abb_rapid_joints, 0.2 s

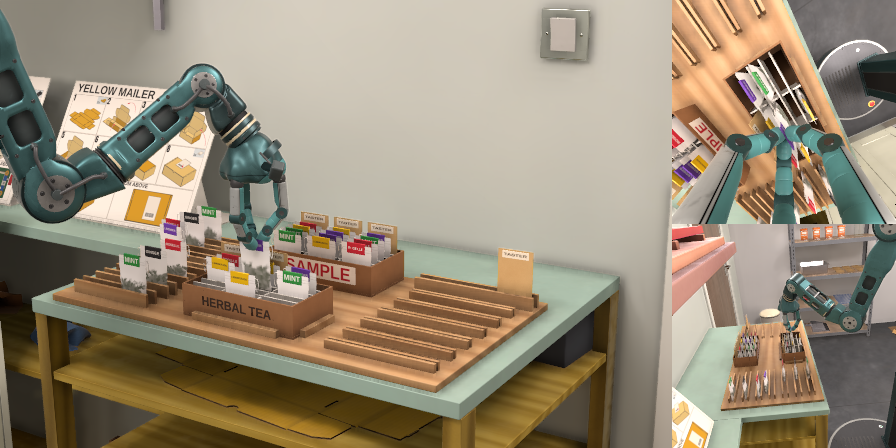R joints 28 11 114 -20 -89 -158, 410 -226 139, -1 -3 -100, -54 84 -2, 0, tips 0 -7 152, 9 5 153, -7 4 152. Torso joints 718. Base. Camera -853 -1279 614, 78 56 -27, 58 -82 -1
MoveAbsJ [28.4,11.3,114.3,-19.6,-88.7,-157.8], vmax, fine, tool0;
g_MoveTo 0.0;
Set_thumb [0.0,-6.9,152.4];
Set_index [8.9,5.1,153.3];
Set_middle [-6.6,3.8,152.0];
Set_torso [718.0];
Set_base [0.0,0.0,0.0];

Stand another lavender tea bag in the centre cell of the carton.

MoveAbsJ [28.4,9.7,111.5,-19.7,-84.5,-156.2], vmax, fine, tool0;
Set_thumb [0.0,2.3,147.8];
Set_index [-4.4,-2.9,145.5];
Set_middle [3.8,-1.8,146.1];
